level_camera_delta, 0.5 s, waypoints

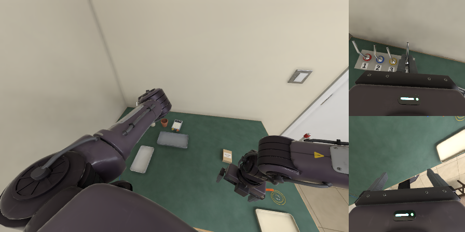R 232 521 137, 0 100 0, 84 0 -55, 110. L -179 597 756, 0 69 73, 100 0 0, 7. Base. Head 33 43. Camera 712, 0 68 73, 100 0 0

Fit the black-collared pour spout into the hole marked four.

R500500500500500500500 L499512500500500500493 B500500500 E500501
